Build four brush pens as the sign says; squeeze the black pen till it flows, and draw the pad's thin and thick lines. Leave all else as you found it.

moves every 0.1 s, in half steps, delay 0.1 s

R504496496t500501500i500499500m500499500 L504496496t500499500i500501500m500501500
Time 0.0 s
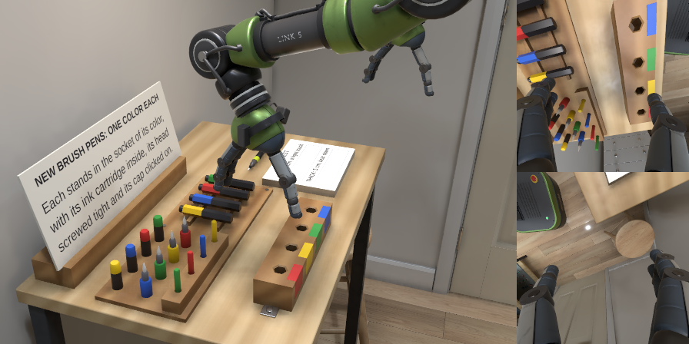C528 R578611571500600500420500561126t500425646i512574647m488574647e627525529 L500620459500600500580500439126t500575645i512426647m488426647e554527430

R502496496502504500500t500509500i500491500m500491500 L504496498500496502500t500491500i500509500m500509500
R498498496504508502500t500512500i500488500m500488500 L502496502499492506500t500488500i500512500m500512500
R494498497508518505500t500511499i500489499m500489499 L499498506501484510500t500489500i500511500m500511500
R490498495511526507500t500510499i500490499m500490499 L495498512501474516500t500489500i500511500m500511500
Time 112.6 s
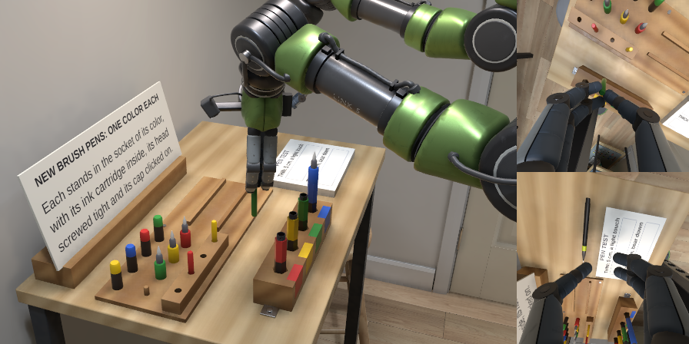C528 R513610540500600500600500493030t500476645i512523647m488523646e598561486 L505603447497600492489508599000t500509645i512490647m488496645e570562376

L594478571502488500500
L575488557
L553496539
L528500521
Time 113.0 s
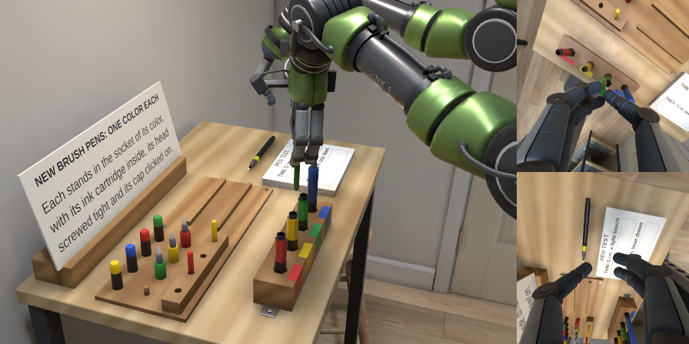C528 R513610540500600499600500493030t500476645i512523647m488523646e598561486 L519600458496600492484507598000t500509645i512490647m488496645e571562375

hold
hold
hold
hold
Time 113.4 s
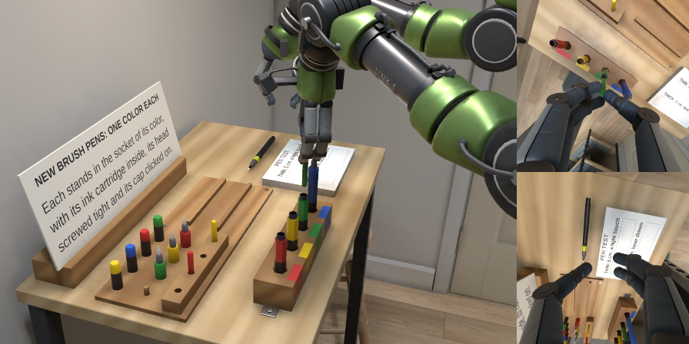C528 R512610540500600499600500493030t500476645i512523647m488523646e598561486 L520601459497600492484507598000t500509645i512490647m488496645e571562376

hold
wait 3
L502506496
L502512496
L502520496
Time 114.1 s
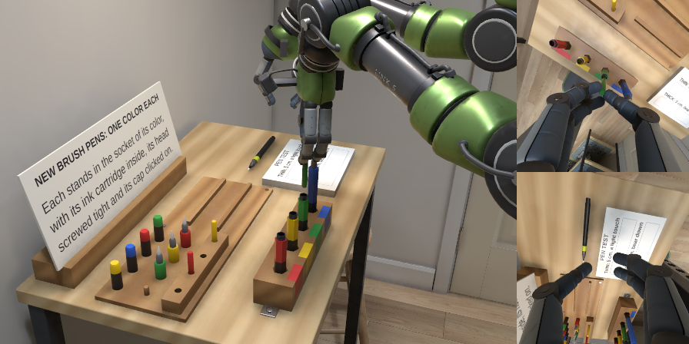C528 R513610540500600499600500493030t500476645i512523647m488523646e598561486 L520601459497600492484507598000t500509645i512490647m488496645e571562375

L502524496
L502528496
L502530496
L500530498
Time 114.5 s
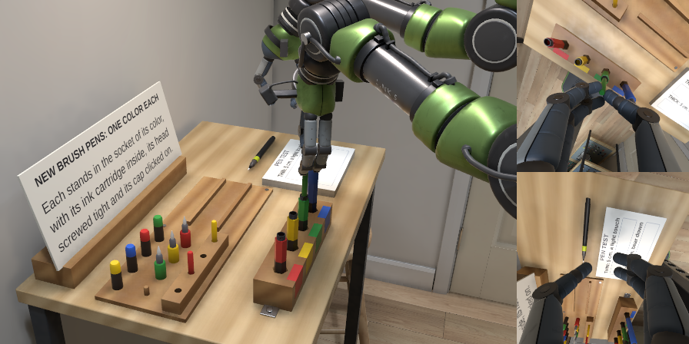C528 R513610540500600499600500493030t500476645i512523647m488523646e598561486 L520606459497600492484507598000t500509645i512490647m488496645e572562374

L502530498i500507497m500501500
L502530498
L502528498
L500526498
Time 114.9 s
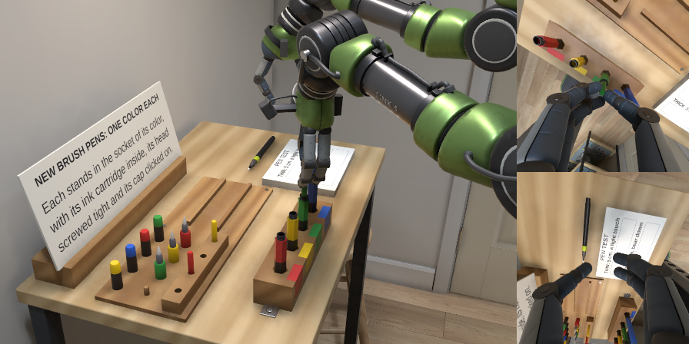C528 R513610540500600499600500493030t500476645i512523647m488523646e598561486 L520612459497600492484507598000t500509645i512490647m488497645e573562374

L500520498
L502514498
hold
hold
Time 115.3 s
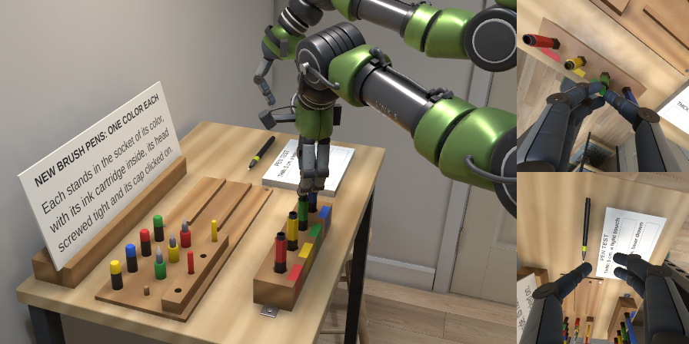C528 R513610540500600499600500493030t500476645i512523647m488523646e598561486 L520615459497600492484507599000t500509645i512490647m488497645e573562374

hold
Lt500497499i500505498
L500500498t500499500i500502500
Lt500501500i500499500m500499500
L500498498t500502500i500498500m500497500
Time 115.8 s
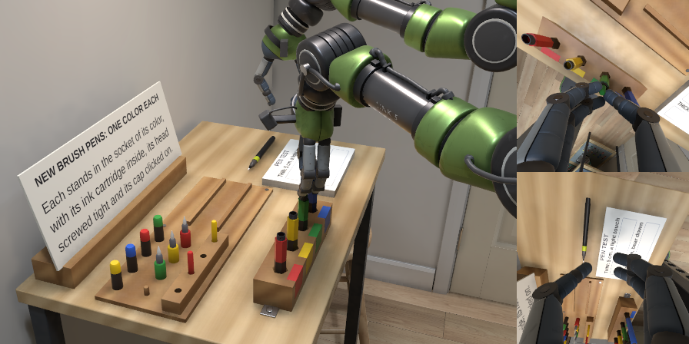C528 R513610540500600499600500493030t500476645i512523647m488523646e598561486 L520615459497600492484507599000t500509645i512490647m488497645e573562374

L502496498t500503499i500497499m500496500
L502492498t500504499i500496499m500495500
L502482498t500506500i500495500m500490501
L496470496i500497500
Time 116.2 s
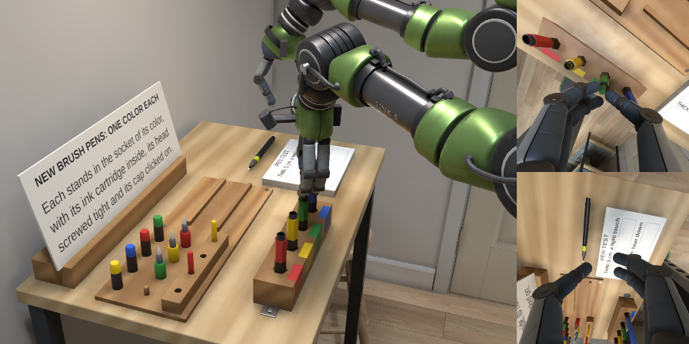C528 R513610540500600499600500493030t500476645i512523647m488523646e598561486 L520615459497600492484507599006t500513645i512486646m488493645e573562374

L477460490500498500500t500507501i500494500m500489501
L452462480502496500500
L424482469502494498500
L405510461502494498500i500499500
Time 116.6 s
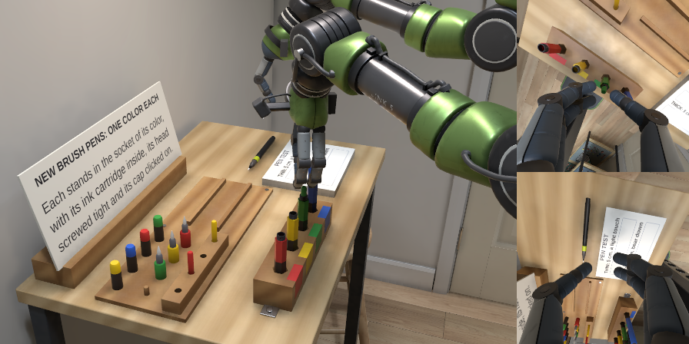C528 R513610540500600499600500493030t500476645i512523647m488523646e598561486 L516609457497600493483507598021t500520646i512481646m488482646e572562375

L395528459502494498500
L393534458502494498500
L393532458502494500500
L393532458502492500500
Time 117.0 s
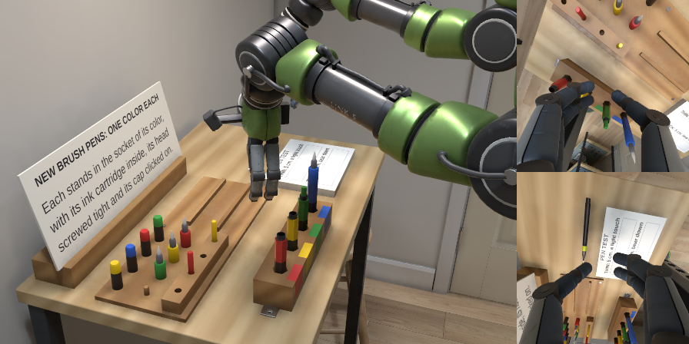C528 R512610540500600499600500493030t500476645i512523647m488523646e598561486 L496613450500600494479505598024t500521646i512480646m488480646e565561380

L395532457502492500500
L395532457502494498500
L397532459502494500500
L403530461502494500500
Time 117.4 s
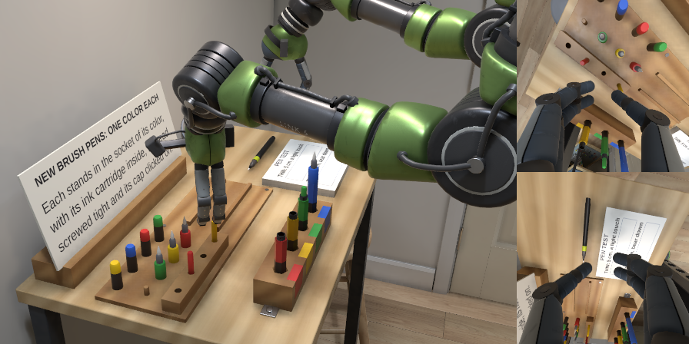C528 R513610540500600499600500493030t500476645i512523647m488523646e598561486 L476619442501600496475504597024t500521646i512480646m488480646e553559384

L426524469
L452514480500496500500
L475506488
hold
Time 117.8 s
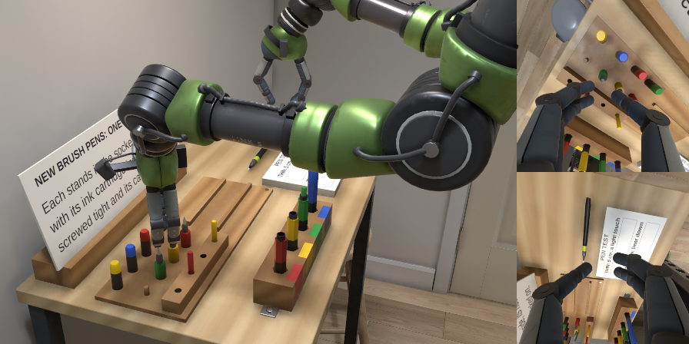C528 R512610540500600500600500493030t500476645i512523647m488523646e598561486 L464624437502600496472504596024t500521646i512480646m488480646e546557386

hold
hold
hold
hold
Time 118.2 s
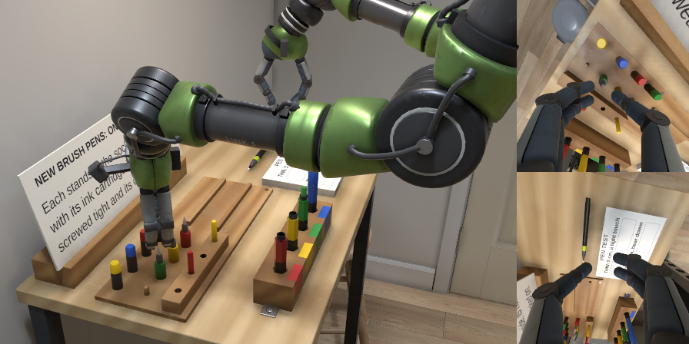C528 R513610540500600499600500493030t500476645i512523647m488523646e598561486 L463624437501600496472504596024t500521646i512480646m488480646e545557386

hold
L502510500
L502522500502500500500
L502540500
L502550500
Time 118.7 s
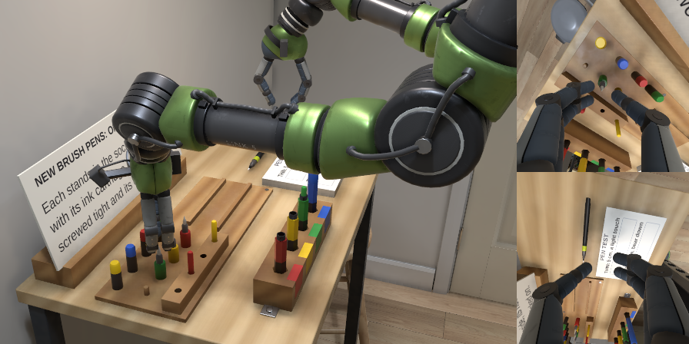C528 R513610540500600500600500493030t500476645i512523647m488523646e598561486 L463628437501600497472503596024t500521646i512480646m488480646e545557386

L502550500
L502542500
L502532500
L502522500
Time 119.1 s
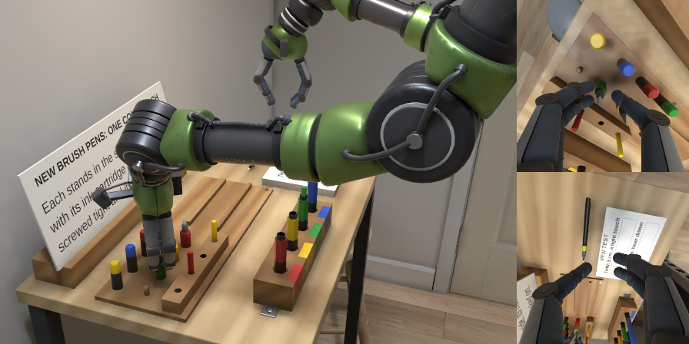C528 R512610540500600500600500493030t500476645i512523647m488523646e598561486 L463636437501600497472503596024t500521646i512480646m488480646e543556387

L502512498
hold
hold
Lt500495500i500504500m500504500
Li500505500
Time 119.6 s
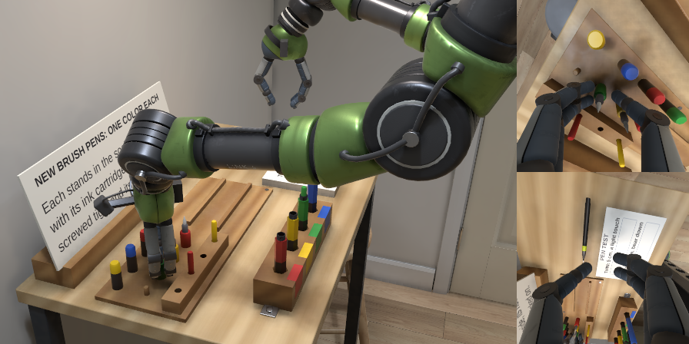C528 R513610540500600499600500493030t500476645i512523647m488523646e598561486 L463638437501600497472503596023t500521646i512480646m488480646e542556387

Lt500494500m500504500
Lt500494500i500505500m500504500
Lt500495500i500505500m500504500
Lt500494500i500505500m500504500
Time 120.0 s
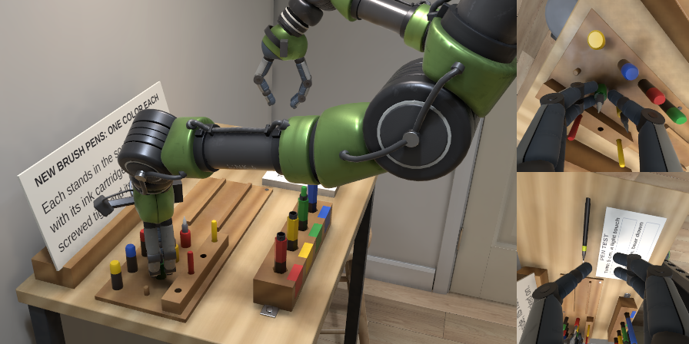C528 R512610540500600499600500493030t500476645i512523647m488523646e598561486 L463638437501600497472503596011t500513646i512486647m488485646e542556387

Lt500499500i500502500m500500501
Lt500496498i500502499m500502499
Lt500493497i500505498m500505498
Lt500491496i500507497m500507497
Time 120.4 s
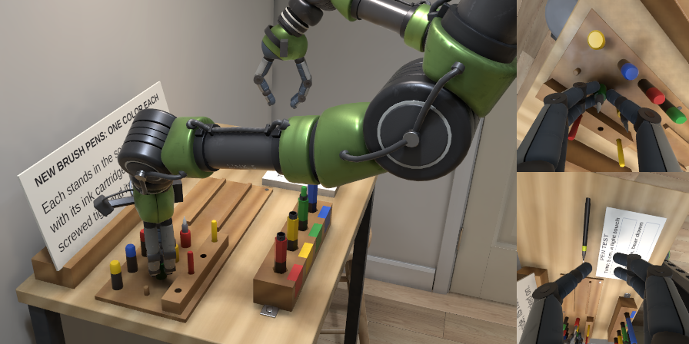C528 R513610540500600499600500493030t500476645i512523647m488523646e598561486 L463638437501600497472503596008t500512646i512487647m488486647e542556387

hold
Lt500492496i500507497m500507497
Lt500492497
hold
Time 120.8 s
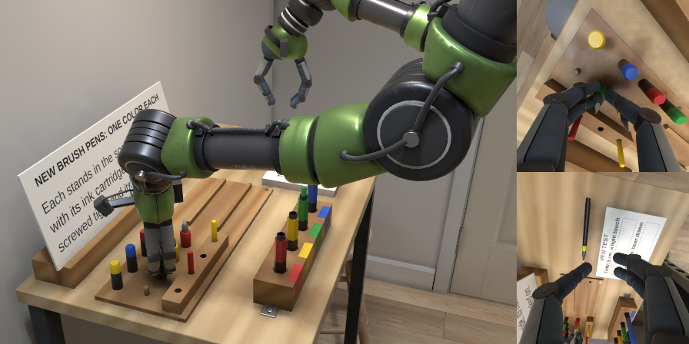C528 R512610540500600499600500493030t500476645i512523647m488523646e598561486 L463638437501600497472503596006t500511645i512488646m488487646e542556387

hold
hold
hold
hold
L502484500
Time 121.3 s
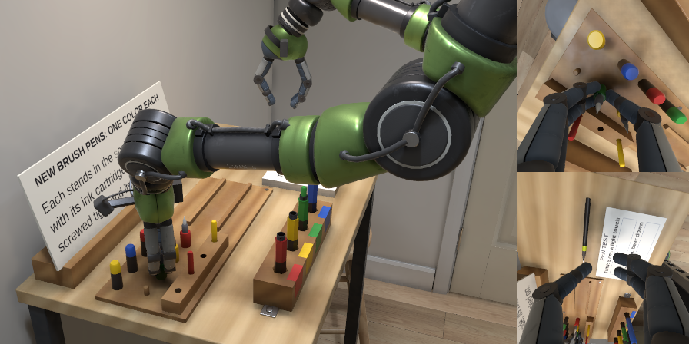C528 R512610540500600499600500493030t500476645i512523647m488523646e598561486 L463638437501600497472503596006t500511645i512488646m488487646e542556387

L502470500
L502448498
L504430498
L514410503
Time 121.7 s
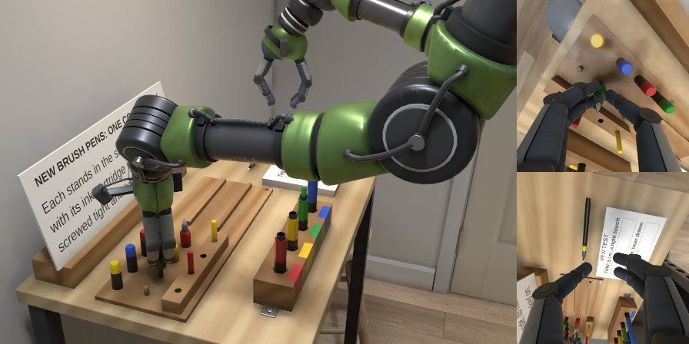C528 R512610540500600499600500493030t500476645i512523647m488523646e598561486 L463630437501600497472503596006t500511645i512488646m488487646e544557386

L529402509
L559416519500496500500
L586440530500494500500
L605458538500492498500
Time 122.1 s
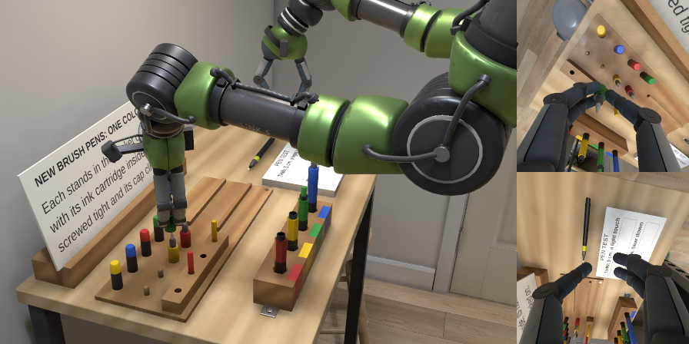C528 R512610540500600499600500493030t500476645i512523647m488523646e598561486 L469616440501600497471503596006t500511645i512488646m488487646e550558385

L611468540500492498500
L613470542500492498500
L611472542500492500500
L611472540500492500500
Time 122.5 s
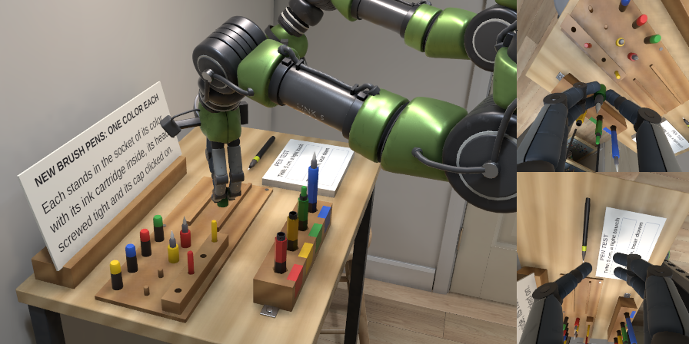C528 R513610540500600499600500493030t500476645i512523647m488523646e598561486 L492609449501600497465503594006t500511645i512488646m488487646e564561380

L611474540
L611478540502494498500
L603484537
L582492529500496498500
